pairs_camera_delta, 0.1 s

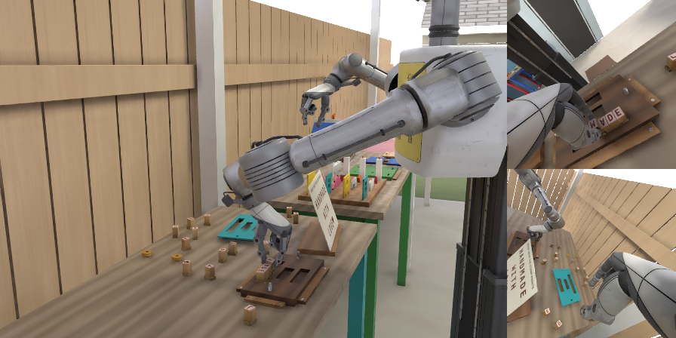R 206 -164 1694, -17 98 11, -87 -10 -49, 25, tips 14 22 134, 17 79 135, 7 47 80, -11 44 72. L 45 235 1246, -8 97 25, -93 -16 34, 7, tips 16 -34 134, 17 -65 136, 7 -49 67, -11 -46 60. Base. Camera 543, -1 -98 -21

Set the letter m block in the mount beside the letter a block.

R: position x=+0 y=+0 z=+0 grip=-1 thumb thumb_x=+1 thumb_y=+0 thumb_z=+0 index index_x=+0 index_y=+0 index_z=+0 middle middle_x=+0 middle_y=+1 middle_z=+0 ring ring_x=+0 ring_y=+0 ring_z=+0 | L: position x=+1 y=+1 z=-1 rotation rx=-0.4 ry=+0.2 rz=-0.7 grip=-7 thumb thumb_x=+1 thumb_y=-12 thumb_z=-3 index index_x=+2 index_y=+11 index_z=-3 middle middle_x=+0 middle_y=+1 middle_z=+1 ring ring_x=+0 ring_y=+0 ring_z=+0 | base forward=+0 left=+0 turn_left=+0.0
